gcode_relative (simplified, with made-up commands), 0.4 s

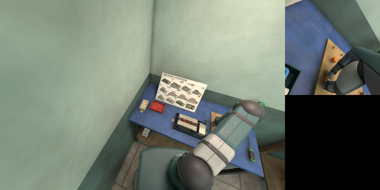R 473 -436 28, -7 -16 -98, 82 -57 4, 3, tips 15 33 124, 16 58 125, 7 44 69. Base. Camera 15 180 956, 62 6 -78, 9 -100 0

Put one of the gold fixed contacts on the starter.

G91 G1 X0.0 Y0.1 Z11.8 A0.0 B0.0 C0.0 S0.0
M100 (middle) 0.0 0.1 -2.8
